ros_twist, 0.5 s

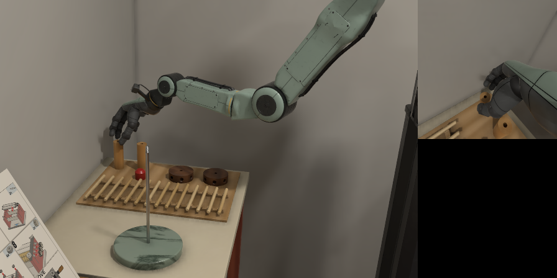R 777 -231 120, 39 31 -87, 61 -79 0, 50, tips 20 21 149, 31 90 150, 8 91 150, -13 48 80. Camera 246 1213 712, 15 -92 -36, -98 -17 3

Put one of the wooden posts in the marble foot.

twist: {linear: {x: 0.002, y: 0.001, z: -0.083}, angular: {x: 0.00, y: 0.00, z: 0.00}}
gripper: {position: 0.049}
thumb: {thumb_x: 0.000, thumb_y: 0.000, thumb_z: 0.000}
index: {index_x: 0.000, index_y: 0.000, index_z: 0.000}
middle: {middle_x: 0.000, middle_y: 0.000, middle_z: 0.000}
ring: {ring_x: 0.000, ring_y: 0.000, ring_z: 0.000}
